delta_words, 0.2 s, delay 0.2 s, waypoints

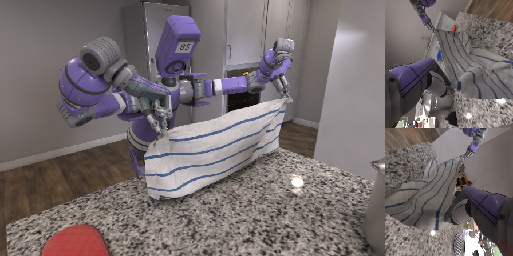R -81 200 546, 26 87 -41, 84 1 55, 0, tips 15 40 125, 16 53 126, 7 45 63, -10 43 56. L 359 200 890, 33 87 -36, 73 0 68, 0, tips 15 -39 125, 16 -53 126, 6 -45 63, -10 -43 56. Camera 476, -1 34 94, 100 2 0

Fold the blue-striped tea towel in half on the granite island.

R up 70 near 10 tipnear 3 tipright 2t502518493i504481493m500500500r500498502 L up 70 near 10 tipnear 4 ccw 1 tipright 4t502478491i504522491m500501501r500501500
